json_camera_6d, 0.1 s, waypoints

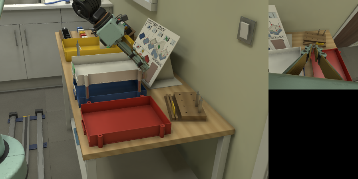R 39 -104 1258, 66 67 35, 1 45 -89, 12. Base. Camera 668, 2 -90 -44
{"arm": {"position": [0.039, -0.104, 1.258], "rotation": [0.755, -0.591, -0.286, 0.013, 0.449, -0.893], "gripper": 0.012}, "base": [0.000, 0.000, 0.000]}

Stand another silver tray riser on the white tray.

{"arm": {"position": [-0.041, -0.115, 1.244], "rotation": [0.763, -0.596, -0.251, 0.051, 0.443, -0.895], "gripper": 0.000}, "base": [0.000, 0.000, 0.000]}
